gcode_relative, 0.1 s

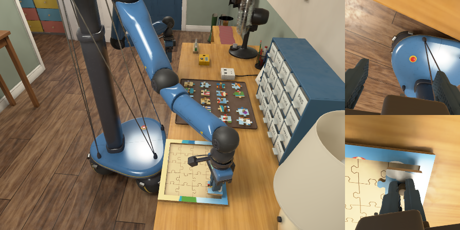R 337 -743 56, -1 0 -100, 10 -100 0, 11. L 290 250 53, 0 0 -100, 0 -100 0, 94. Base. Camera 131 -1174 750, 10 76 -64, 99 -13 0

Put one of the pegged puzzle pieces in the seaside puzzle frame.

T1 G91 G1 X-0.5 Y-0.1 Z-2.1 A0.0 B0.0 C0.0 S0.0
